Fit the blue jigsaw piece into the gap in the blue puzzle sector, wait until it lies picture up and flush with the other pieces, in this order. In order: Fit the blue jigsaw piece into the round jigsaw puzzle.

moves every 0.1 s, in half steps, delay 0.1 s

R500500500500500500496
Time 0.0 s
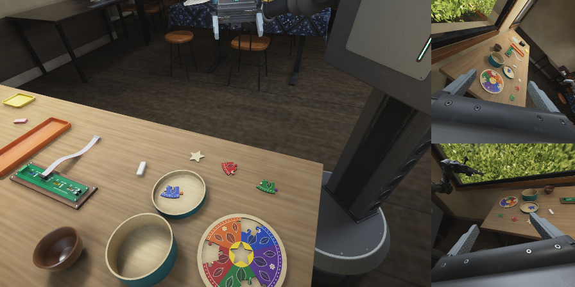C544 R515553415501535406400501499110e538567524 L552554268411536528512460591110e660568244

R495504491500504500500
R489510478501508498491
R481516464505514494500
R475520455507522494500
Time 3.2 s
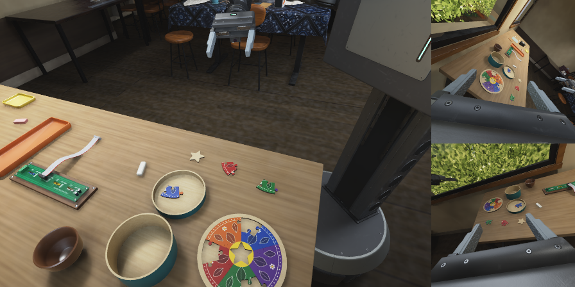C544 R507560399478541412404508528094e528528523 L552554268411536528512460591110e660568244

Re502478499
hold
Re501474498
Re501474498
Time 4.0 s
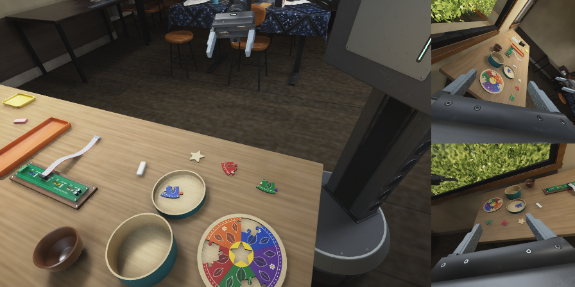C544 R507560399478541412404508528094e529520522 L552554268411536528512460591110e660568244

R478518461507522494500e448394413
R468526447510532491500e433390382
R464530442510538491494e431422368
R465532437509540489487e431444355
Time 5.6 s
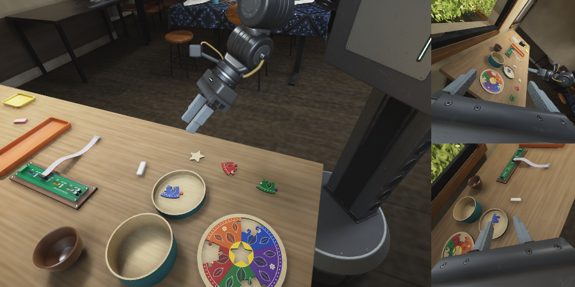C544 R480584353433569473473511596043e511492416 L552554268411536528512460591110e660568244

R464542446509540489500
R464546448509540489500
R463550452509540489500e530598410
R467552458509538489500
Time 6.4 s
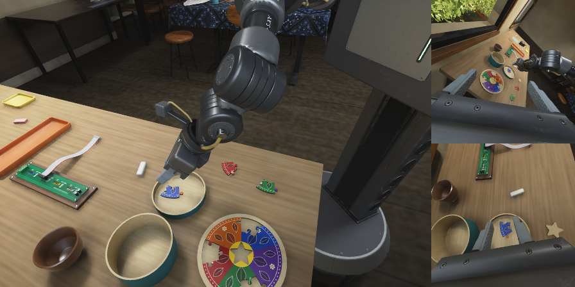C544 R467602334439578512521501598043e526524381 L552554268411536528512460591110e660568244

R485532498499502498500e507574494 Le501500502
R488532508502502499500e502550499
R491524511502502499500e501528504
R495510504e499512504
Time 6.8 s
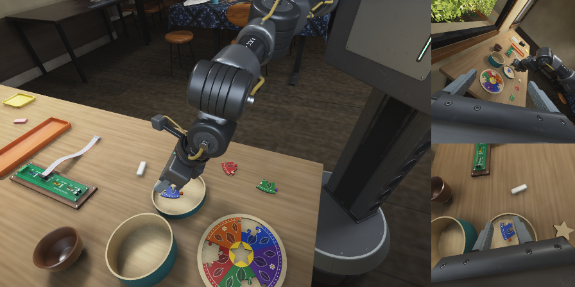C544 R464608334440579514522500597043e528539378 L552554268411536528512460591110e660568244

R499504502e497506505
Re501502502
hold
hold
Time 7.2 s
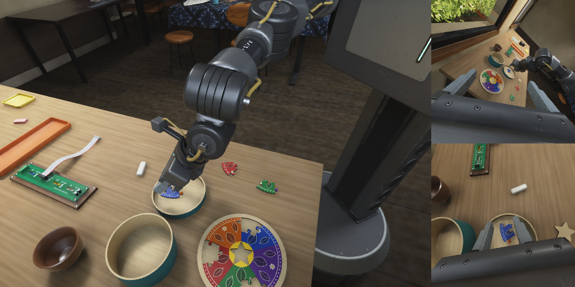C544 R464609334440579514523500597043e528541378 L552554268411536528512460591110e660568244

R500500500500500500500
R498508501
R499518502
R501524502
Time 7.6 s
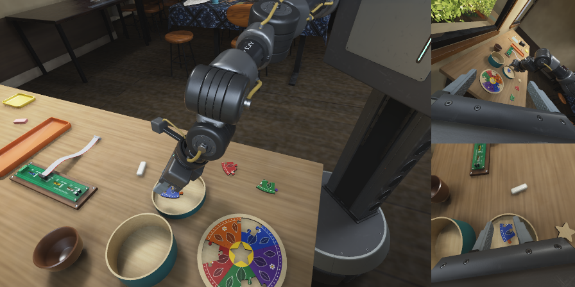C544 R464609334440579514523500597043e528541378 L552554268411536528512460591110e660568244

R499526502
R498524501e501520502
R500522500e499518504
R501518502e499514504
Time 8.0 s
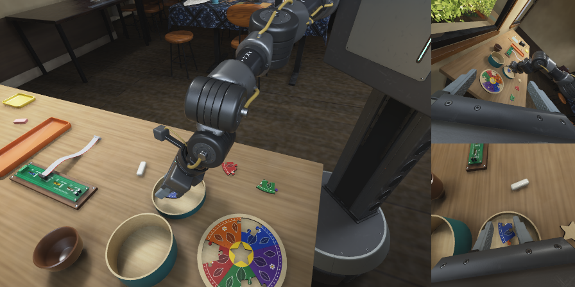C544 R463614334440579514522500597043e529544378 L552554268411536528512460591110e660568244

R500514500e501512504
R500508500
R500504500
hold
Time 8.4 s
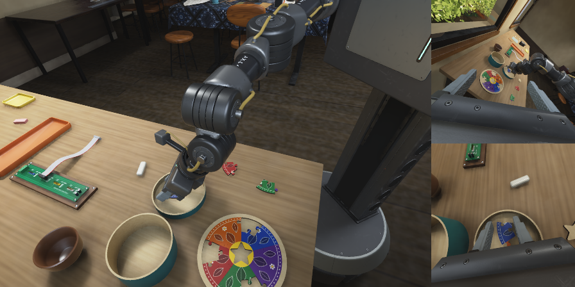C544 R463617334440579514523500597043e529547378 L552554268411536528512460591110e660568244

hold
hold
R500500500500500500497
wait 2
R501500502500500500497
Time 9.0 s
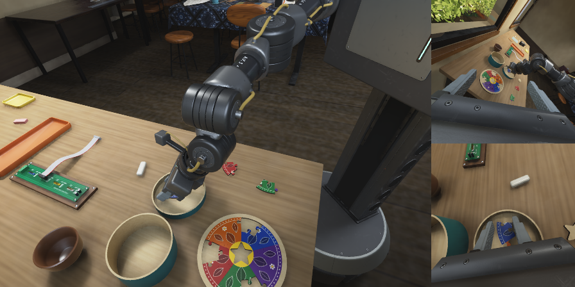C544 R463618334440579514523500597040e529547378 L552554268411536528512460591110e660568244

hold
R500500500500500500497
R500500500
R500500500500500500497
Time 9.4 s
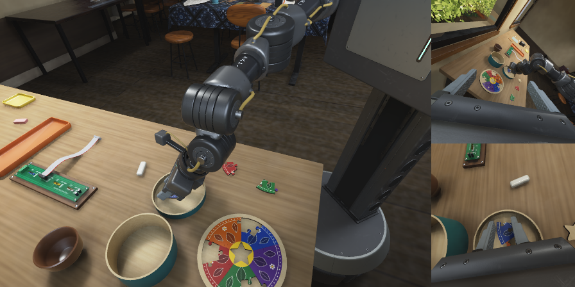C544 R463618334440579514523500597034e529547379 L552554268411536528512460591110e660568244

hold
R500500500500500500497
hold
R500500500500500500497
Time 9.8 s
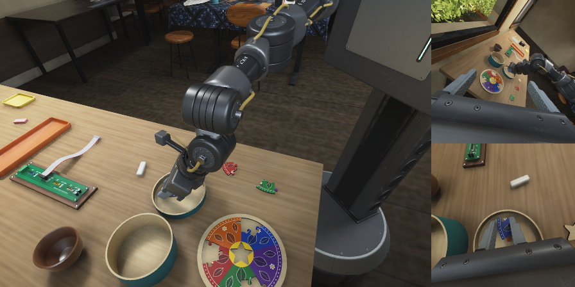C544 R463618334440579514523500597028e529547378 L552554268411536528512460591110e660568244

hold
R501500502500500500497
hold
R500500500500500500497
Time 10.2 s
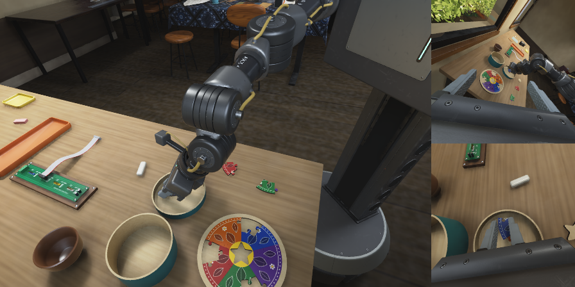C544 R463618334440579514523500597023e529547378 L552554268411536528512460591110e660568244

R500500500
hold
hold
hold
R501500498500494500500
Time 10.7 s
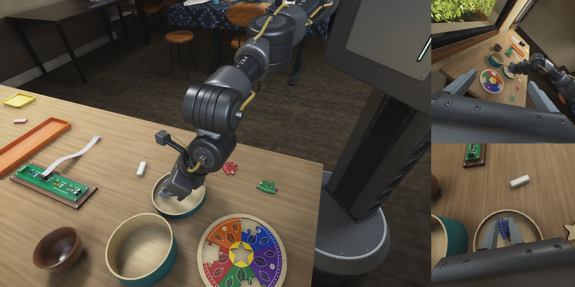C544 R464618334440579514523500597023e529547378 L552554268411536528512460591110e660568244

R505498496500484500500
R511498495500474500500
R513498496500468500500
R515500496500466500500
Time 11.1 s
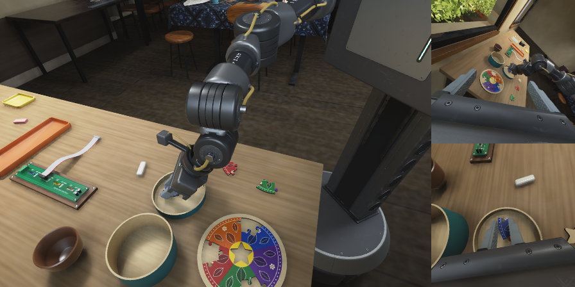C544 R465617333439579507510500599023e522547384 L552554268411536528512460591110e660568244

R517500493499466498500
R515502494499470498500
R513502494499474498500
R507502496500482500500
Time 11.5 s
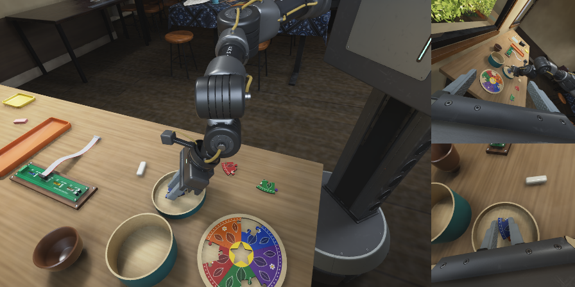C544 R468618332439579493488500599023e513546395 L552554268411536528512460591110e660568244

R505502496500490500524
hold
hold
hold
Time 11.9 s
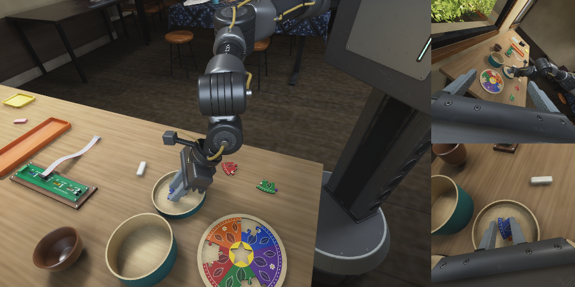C544 R469618332439579489482500598035e511546398 L552554268411536528512460591110e660568244

R501500502
hold
R499500502
R493500504500506500500
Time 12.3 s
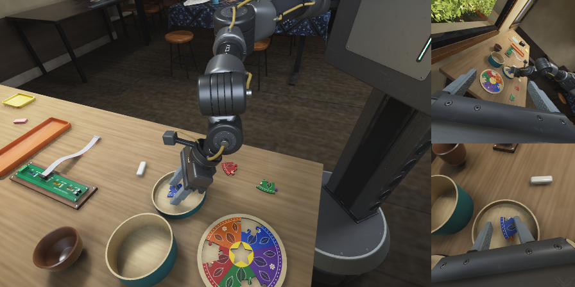C544 R469618332439579489482500598047e511546398 L552554268411536528512460591110e660568244

R487500506500514500500
R485500504500516500500
R486502502500516500500
hold
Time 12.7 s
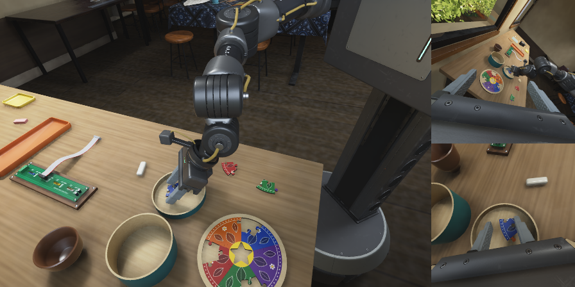C544 R467618333439579494490499599047e513546396 L552554268411536528512460591110e660568244

hold
hold
R498496501498500501497
R498492501
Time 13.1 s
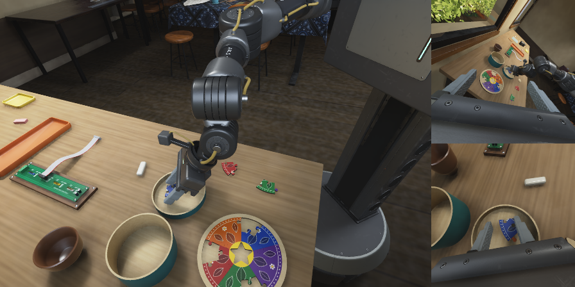C544 R466618332439579496493499600047e514546394 L552554268411536528512460591110e660568244

R495492504500498500500
R494496508500496500497
R491498511500496500500
R488502510500496500500
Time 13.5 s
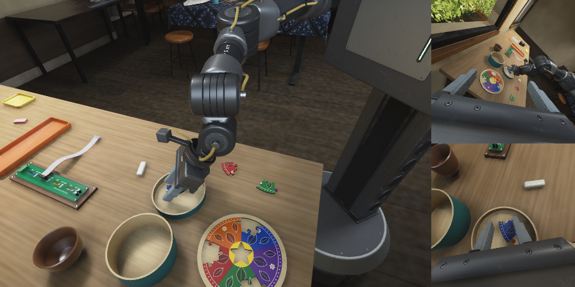C544 R466617333439579495492500600041e513546395 L552554268411536528512460591110e660568244

R493502504
hold
hold
R501500502500500500497
R501500502500500500497
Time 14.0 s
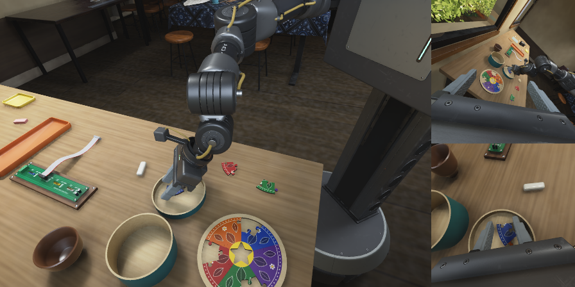C544 R464617334439579494490500599041e512546397 L552554268411536528512460591110e660568244

hold
hold
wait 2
R498502501
R498504499
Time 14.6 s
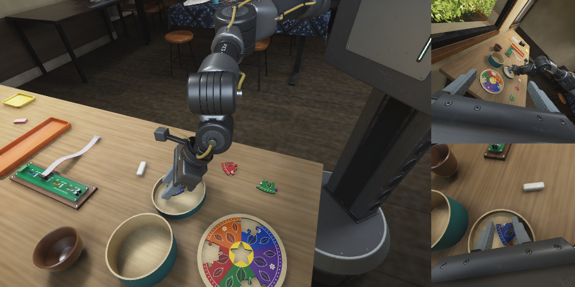C544 R464617334439579494490500599038e512546397 L552554268411536528512460591110e660568244

hold
R500502500
hold
hold
hold
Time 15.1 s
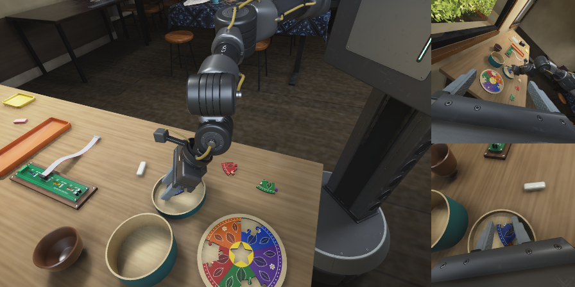C544 R464618334439579494490500599038e512546397 L552554268411536528512460591110e660568244

R500500500500498500497
hold
hold
R501500502500500500497
hold
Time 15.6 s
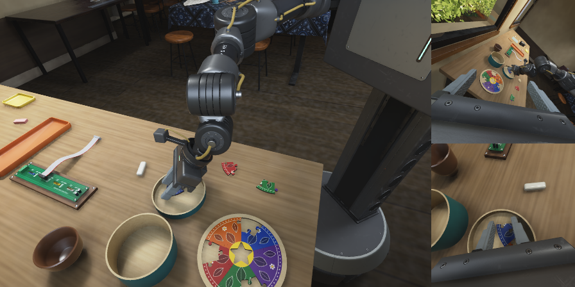C544 R464618334439579493489500599033e512546397 L552554268411536528512460591110e660568244

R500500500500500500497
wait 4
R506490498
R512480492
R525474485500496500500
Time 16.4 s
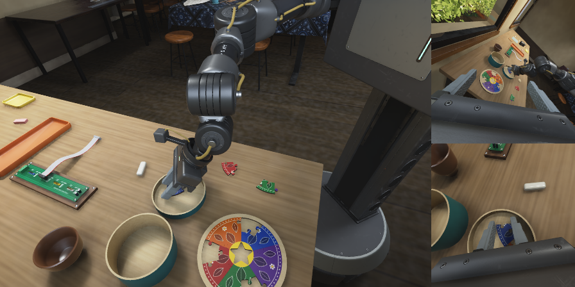C544 R464617334439579494489500599032e512546397 L552554268411536528512460591110e660568244

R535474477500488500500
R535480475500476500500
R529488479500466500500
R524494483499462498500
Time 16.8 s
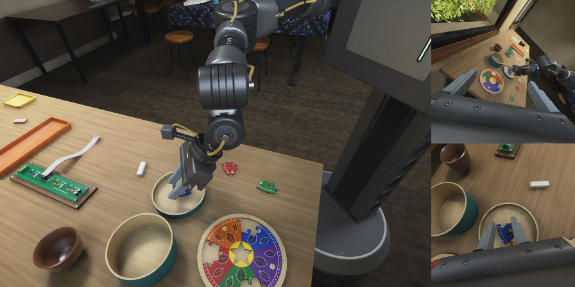C544 R470612330439579488481500598033e511543397 L552554268411536528512460591110e660568244

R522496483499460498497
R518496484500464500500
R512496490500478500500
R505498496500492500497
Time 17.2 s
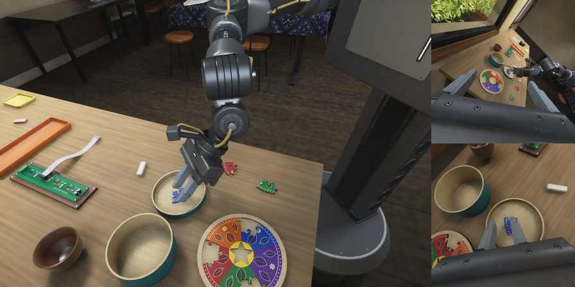C544 R474612327444579475459500591030e507542404 L552554268411536528512460591110e660568244

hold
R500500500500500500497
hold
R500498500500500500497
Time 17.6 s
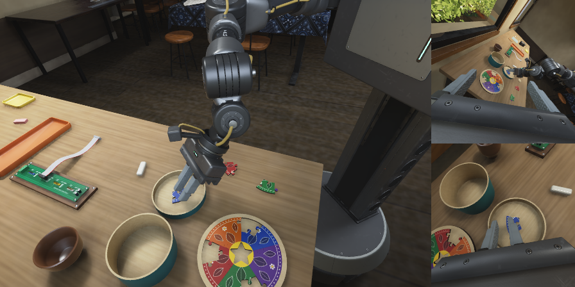C544 R475611326446579471453499588021e506541405 L552554268411536528512460591110e660568244

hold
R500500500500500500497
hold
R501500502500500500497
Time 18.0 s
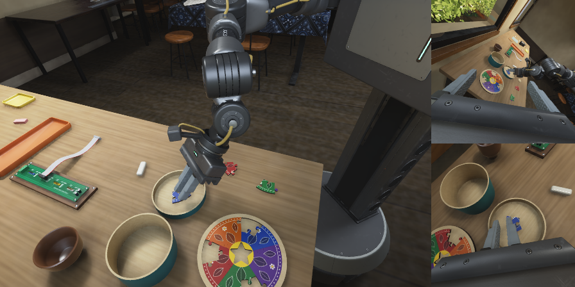C544 R475611326446579471453499588015e506541405 L552554268411536528512460591110e660568244

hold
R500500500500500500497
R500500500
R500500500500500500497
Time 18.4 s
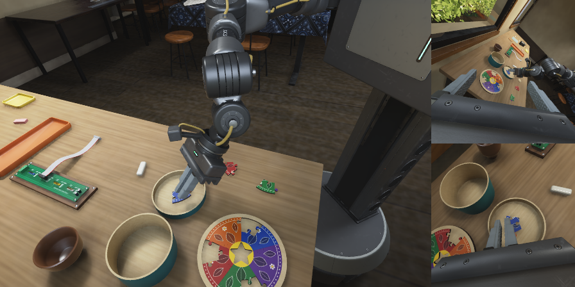C544 R475611326446579471453499588008e506541405 L552554268411536528512460591110e660568244

hold
R498500501500502500540
R495500504500506500540
R490502507500510500537
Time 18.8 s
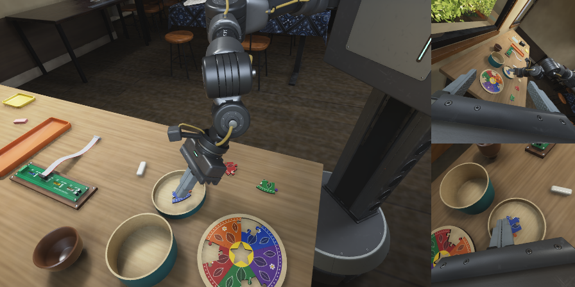C544 R475611326445579472453499588006e506541405 L552554268411536528512460591110e660568244

R480504510500518500500
R474508512498524501500
R474510512498526501500
R479512512500522500500
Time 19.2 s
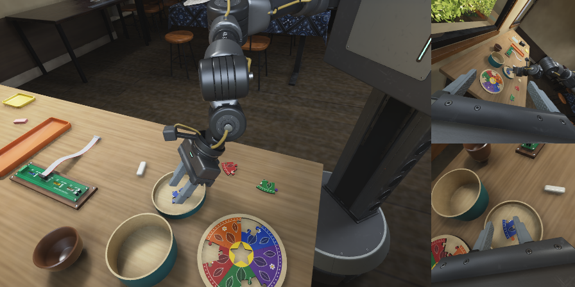C544 R472612327443579477461499592043e508542403 L552554268411536528512460591110e660568244

R484510509500516500500
R490508507500510500500
hold
hold
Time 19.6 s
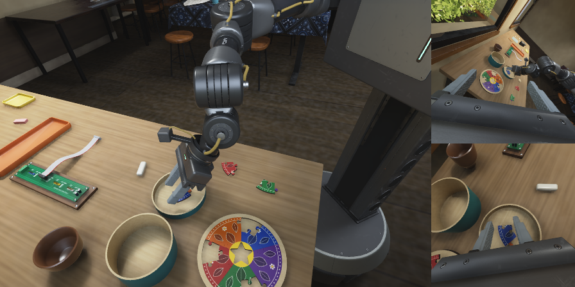C544 R468614329441579485475500597043e510544400 L552554268411536528512460591110e660568244

hold
R504506499
R506512498
R506516498
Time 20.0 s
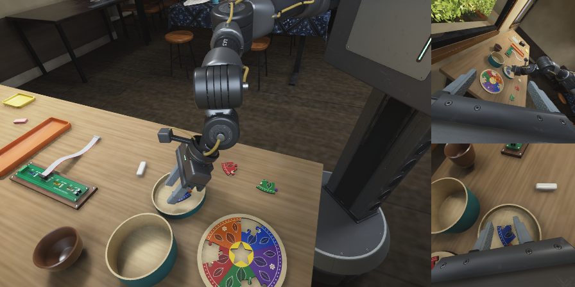C544 R468615330440579485475500597043e510544399 L552554268411536528512460591110e660568244

R502514499
R500510500
R500506500
hold
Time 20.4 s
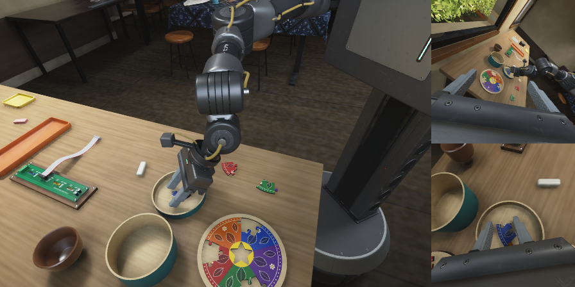C544 R469617329440579485475500597043e510546399 L552554268411536528512460591110e660568244

hold
R501500502
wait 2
R500500500500502500497
hold
R500500500500500500497
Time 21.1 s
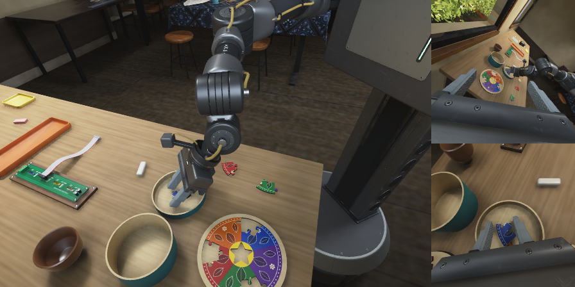C544 R469618330440579485476500597040e510546399 L552554268411536528512460591110e660568244

hold
R500500500500500500497
hold
R500500500500500500497
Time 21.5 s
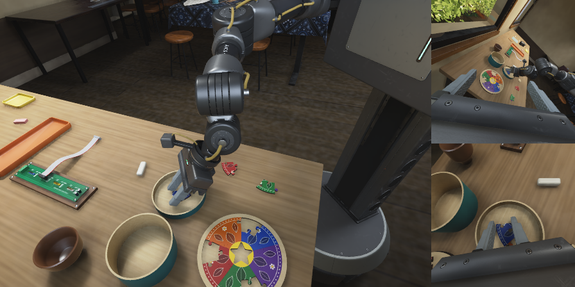C544 R469618329440579485476500597034e511546399 L552554268411536528512460591110e660568244

hold
R501500502500500500497
hold
R500498500
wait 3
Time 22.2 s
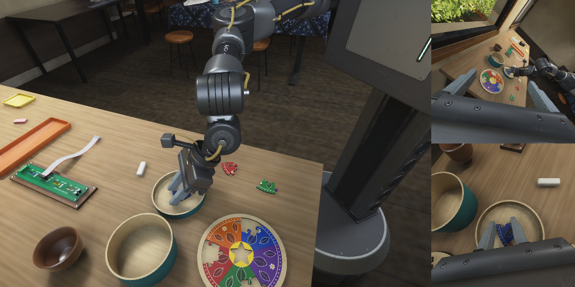C544 R469618329440579485476500597032e511546399 L552554268411536528512460591110e660568244

R500488500
R502476499
R509466495500496500500
R520464490500488500500
R525472485500476500500
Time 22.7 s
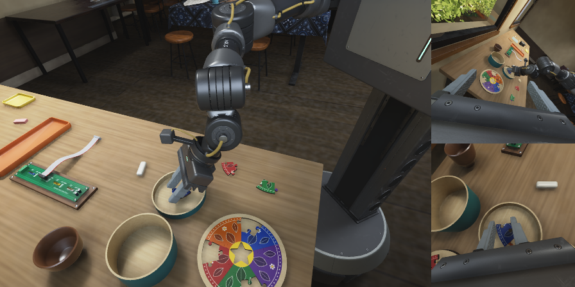C544 R469614329440579485475500597032e510544399 L552554268411536528512460591110e660568244

R525486485500468500500
R523496485500462500500
R523498485500458500500
R524498483500458500500
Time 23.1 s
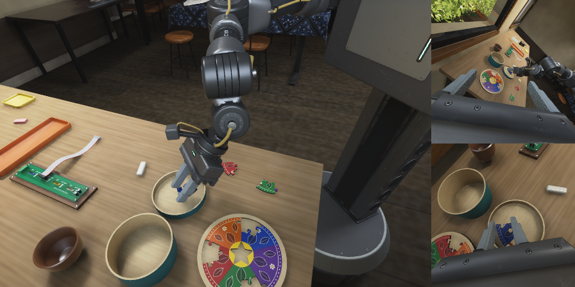C544 R474610326444579473456500590032e507541404 L552554268411536528512460591110e660568244

R524498483500458500500
R525498485500460500500
R525500486499460498500
R527500486499460498500
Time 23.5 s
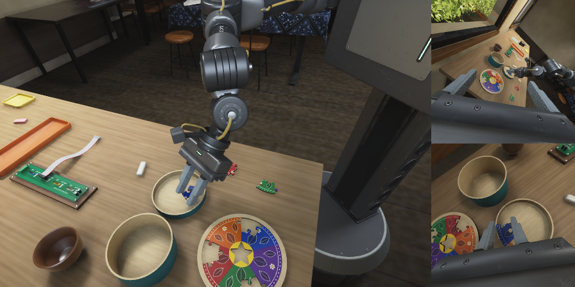C544 R479610322454579459432499574032e503541411 L552554268411536528512460591110e660568244

R527500486500458500500
R527500486500458500500
R525500486499460498500
R525500486499460498500
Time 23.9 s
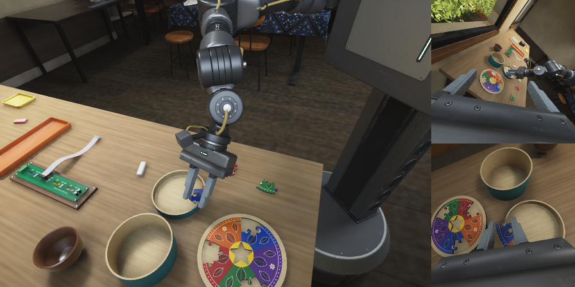C544 R485610319468579448414499551032e501540416 L552554268411536528512460591110e660568244

R528500488500460500500
R528500488498460501500
R528500488498460501500
R526500488500460500500
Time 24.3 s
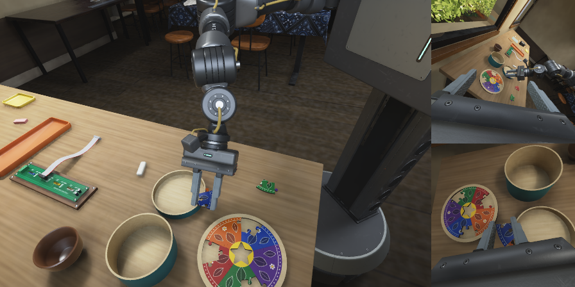C544 R490610317484579441403499525032e500540418 L552554268411536528512460591110e660568244

R526500490500460500500
R526500490499460498500
R529502492499458498500
R528502490500458500500
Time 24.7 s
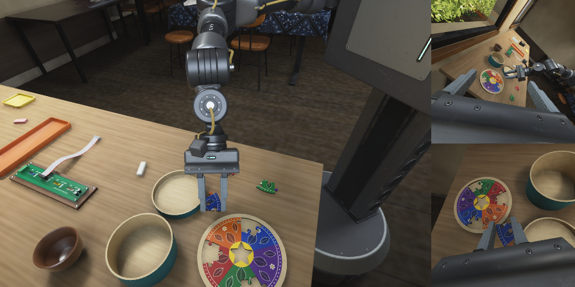C544 R496610315501579438400499497032e500540417 L552554268411536528512460591110e660568244

R528502490500460500500
R527502492500460500500
R527502492500460500500
R525502493500460500500
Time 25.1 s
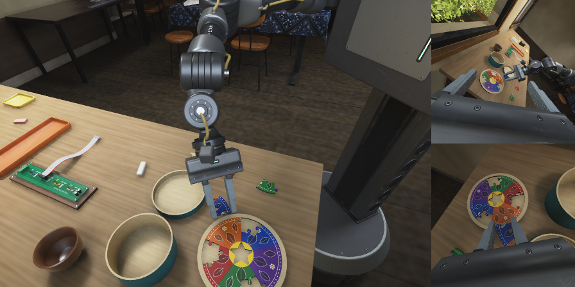C544 R501611313519579441405499469032e502538413 L552554268411536528512460591110e660568244

R527502492502460499500
R526502495502460499500
R527502494500460500500
R527504494500460500500
